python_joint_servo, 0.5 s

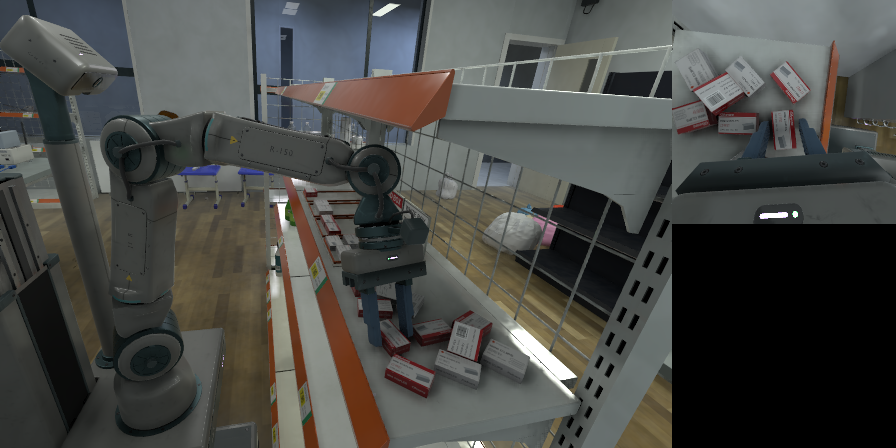R joints -20 4 -43 94 -17 70 58, 460 -228 973, 8 -37 -92, -98 -22 0, 42. Torso joints 258. Base. Camera 290 -560 1280, 22 90 -38, 98 -21 5
arm.servo_j([-0.354, 0.066, -0.759, 1.646, -0.289, 1.229, 1.019])
arm.gripper.move(0.042)
torso.move(0.258)
base.move(0.000, 0.000, 0.000)

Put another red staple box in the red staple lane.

arm.servo_j([-0.354, 0.066, -0.759, 1.653, -0.290, 1.221, 1.022])
arm.gripper.move(0.022)
